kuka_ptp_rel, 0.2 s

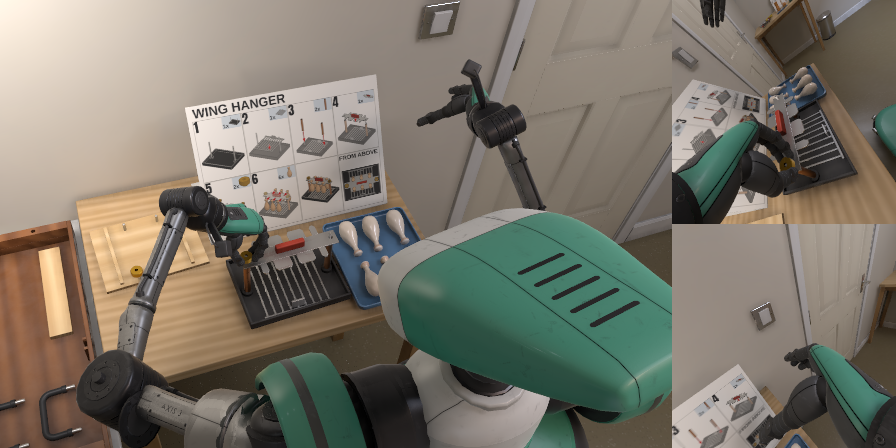R joints 36 28 -9 114 10 -87 89, 594 -272 341, 66 40 -64, 51 -86 0, 96, tips 15 -12 123, 21 106 124, 4 106 125, -13 107 122, -28 104 102. L joints 54 41 -51 85 88 -72 -48, 514 139 131, 0 0 -100, -21 98 0, 13, tips 19 -32 124, 24 -59 125, 6 -61 125, -10 -43 56, -22 -41 51. Torso joints 358. Base. Camera -262 342 1166, 58 -29 -76, -36 -93 8

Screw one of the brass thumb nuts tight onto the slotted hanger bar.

R: PTP_REL {A1 0.00, A2 0.00, A3 0.02, A4 -0.07, A5 0.02, A6 0.05, A7 -0.02}
L: PTP_REL {A1 0.03, A2 -0.06, A3 -0.02, A4 -0.08, A5 -0.02, A6 -0.01, A7 0.00}
L: GRIP(0.3)
L: SET_thumb({thumb_x -1.5, thumb_y 0.7, thumb_z 0.0})
